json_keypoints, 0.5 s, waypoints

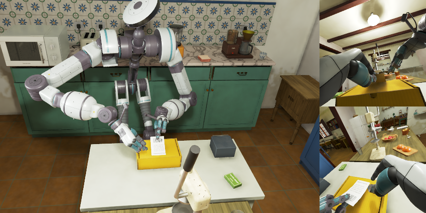R 698 -96 135, 2 72 -69, 100 -7 -4, 6, tips 22 39 153, 24 77 155, 9 54 92. L 634 1 124, 82 -38 -42, -51 -16 -84, 0, tips 22 -49 152, 25 -64 155, 9 -56 78. Base. Camera 1706 -340 1034, -81 26 -53, 28 96 4
{"right": {"points": [695.3, -182.5, 218.1, 685.0, -95.2, 135.4, 710.8, -97.0, 134.3], "thumb": [21.5, 39.4, 152.9], "index": [23.6, 77.0, 154.8], "middle": [8.9, 54.2, 92.4]}, "left": {"points": [535.3, 47.3, 174.4, 628.7, -0.2, 115.1, 638.9, 3.0, 132.0], "thumb": [21.7, -49.5, 152.3], "index": [25.5, -64.5, 154.9], "middle": [8.8, -55.9, 78.4]}, "base": [0.0, 0.0, 0.000]}

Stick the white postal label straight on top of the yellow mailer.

{"right": {"points": [697.0, -137.5, 208.7, 687.1, -50.5, 125.6, 712.8, -52.4, 124.6], "thumb": [21.5, 39.7, 153.0], "index": [23.4, 77.6, 155.1], "middle": [8.9, 54.2, 92.5]}, "left": {"points": [547.0, 44.5, 185.6, 630.6, -0.7, 111.7, 643.3, 2.3, 126.9], "thumb": [23.1, -58.8, 149.4], "index": [26.9, -53.4, 151.0], "middle": [8.8, -55.3, 78.6]}, "base": [-0.1, -0.3, 0.000]}
